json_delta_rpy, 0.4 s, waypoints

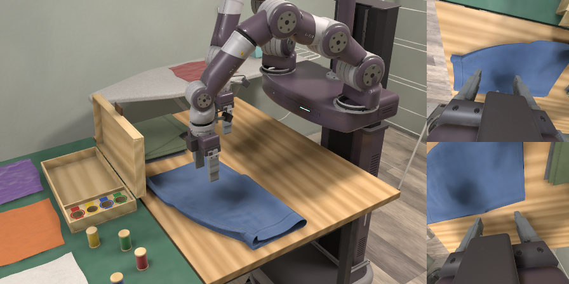R 380 -68 990, 1 0 -100, 0 -100 0, 71. L 531 106 966, -2 1 -100, 0 -100 -1, 71. Base. Camera 1006 1015 1615, -42 -77 -48, -86 50 -4

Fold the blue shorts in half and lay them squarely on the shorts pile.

{"right": {"position": {"x": -20.2, "y": 85.4, "z": -129.6}, "rotation": {"roll": 0.6, "pitch": 0.3, "yaw": 0.0}}, "left": {"position": {"x": 26.9, "y": -78.9, "z": -116.4}, "rotation": {"roll": -0.1, "pitch": -0.7, "yaw": 0.0}}}
